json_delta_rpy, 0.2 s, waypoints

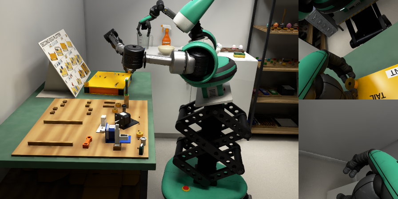R 475 -418 1052, 0 0 -100, 98 -20 0, 40, tips 15 19 125, 23 74 126, 6 74 125, -10 40 66, -22 39 60. L 465 -2 912, 1 -1 -100, 95 30 1, 16, tips 15 -30 124, 24 -62 125, 6 -61 125, -10 -43 56, -22 -42 51. Base. Camera 63 1509 1378, 17 -91 -38, -98 -20 3

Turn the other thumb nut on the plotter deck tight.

{"right": {"position": {"x": 0.0, "y": 0.1, "z": 0.1}, "grip": 0.42, "thumb": {"thumb_x": 0.3, "thumb_y": 0.3, "thumb_z": -0.1}, "index": {"index_x": 0.0, "index_y": 0.2, "index_z": 0.0}, "middle": {"middle_x": 0.0, "middle_y": 0.1, "middle_z": 0.0}, "ring": {"ring_x": -0.8, "ring_y": -0.5, "ring_z": 0.0}, "little": {"little_x": 0.2, "little_y": 0.0, "little_z": 0.1}}, "left": {"position": {"x": -2.1, "y": -0.3, "z": -2.0}, "rotation": {"roll": 0.6, "pitch": 0.4, "yaw": -28.3}, "grip": 0.01, "thumb": {"thumb_x": 0.1, "thumb_y": -10.1, "thumb_z": -2.5}, "index": {"index_x": -1.0, "index_y": 3.9, "index_z": -1.0}, "middle": {"middle_x": 0.1, "middle_y": 3.5, "middle_z": -1.0}, "ring": {"ring_x": 0.2, "ring_y": 0.5, "ring_z": -0.1}, "little": {"little_x": 0.6, "little_y": 0.4, "little_z": 0.3}}, "base": {"forward": -0.1, "left": 0.0, "turn_left": 0.0}}
